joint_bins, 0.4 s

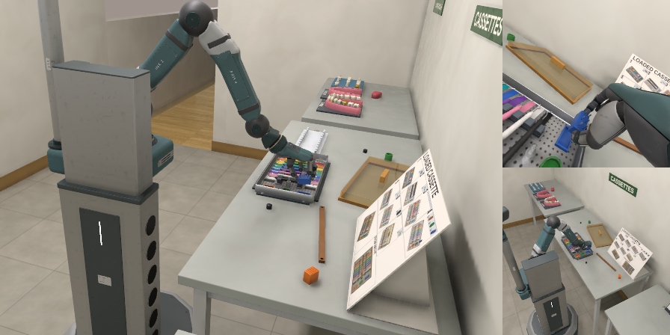R joints 80 28 125 -24 15, 182 -541 76, 21 -24 -95, -4 -97 23, 22, tips 15 21 124, 15 71 125, 7 45 63. Torso joints 616. Base. Camera -1078 -663 656, 89 21 -41, 26 -96 7

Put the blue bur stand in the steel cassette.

127 139 126 119 124 18 128 128 128 128 128 128 128 128 128 128 128 128 128
